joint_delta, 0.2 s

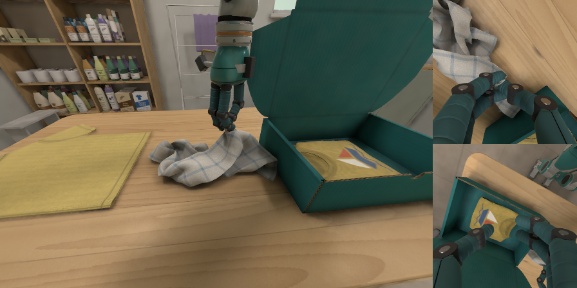R joints -18 126 33 123 -60 74 102, 323 -325 239, 1 0 -100, -49 87 -1, 29, tips 0 -24 145, 12 22 147, -12 22 147. L joints 96 17 -80 67 -90 83 23, 487 -65 90, 1 1 -100, 70 -71 0, 0, tips 0 -1 142, 12 -8 149, -12 -2 142. Torso joints 483. Base. Head -6 34. Camera 196 -9 237, 82 -8 -57, -10 -100 0

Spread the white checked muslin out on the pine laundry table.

R499500500500500500500501t500500500i500500500m500500500 L504513504508505507551500t500476482i500529482m500513493
